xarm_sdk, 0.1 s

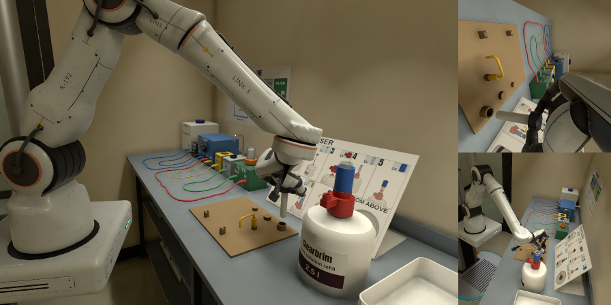R 651 101 897, 63 36 -69, -50 87 0, 16, tips 24 40 154, 24 92 156, 9 63 90, -14 60 80, -31 59 73. Base. Camera 353 -560 1182, 17 96 -24, 99 -17 2
arm.set_servo_cartesian([651.2, 100.7, 897.2, -179.9, 46.4, -150.0])
arm.set_gripper_position(100)
arm.move_thumb(24.1, 40.2, 154.1)
arm.move_index(24.4, 91.9, 156.1)
arm.move_middle(9.0, 63.2, 89.7)
arm.move_ring(-14.1, 59.9, 79.9)
arm.move_little(-30.8, 59.1, 72.7)
base.move(0.0, 0.0, 0.0)

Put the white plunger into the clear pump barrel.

arm.set_servo_cartesian([651.2, 98.5, 908.1, -180.0, 46.4, -149.9])
arm.set_gripper_position(3)
arm.move_thumb(25.0, 46.3, 151.9)
arm.move_index(25.4, 85.5, 153.4)
arm.move_middle(9.0, 63.3, 89.4)
arm.move_ring(-14.2, 60.5, 79.4)
arm.move_little(-30.2, 59.0, 72.6)
base.move(-0.1, 0.0, 0.0)
